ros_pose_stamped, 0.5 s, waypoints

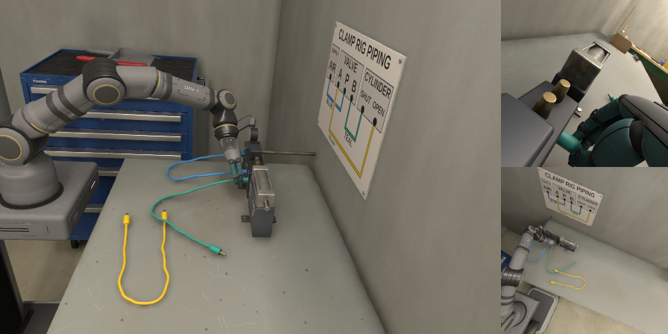R 601 4 52, 22 -10 -97, -3 -100 10, 4, tips 10 30 104, 19 50 105, 6 44 106. Base. Camera 523 -857 571, 11 87 -48, 99 -8 9
pose: {position: {x: 0.6015, y: 0.0045, z: 0.0521}, orientation: {x: 0.993, y: -0.008, z: 0.111, w: 0.049}}
gripper: {position: 0.0042}
thumb: {thumb_x: 0.0097, thumb_y: 0.0302, thumb_z: 0.1038}
index: {index_x: 0.0186, index_y: 0.0496, index_z: 0.1049}
middle: {middle_x: 0.0061, middle_y: 0.0444, middle_z: 0.1056}
base: {forward: 0.0000, left: 0.0000, turn_left: 0.000}

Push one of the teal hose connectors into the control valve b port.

pose: {position: {x: 0.6014, y: 0.0040, z: 0.0523}, orientation: {x: 0.993, y: -0.007, z: 0.112, w: 0.049}}
gripper: {position: 0.0221}
thumb: {thumb_x: 0.0123, thumb_y: 0.0223, thumb_z: 0.1046}
index: {index_x: 0.0200, index_y: 0.0564, index_z: 0.1056}
middle: {middle_x: 0.0048, middle_y: 0.0575, middle_z: 0.1049}
base: {forward: 0.0000, left: 0.0001, turn_left: 0.000}
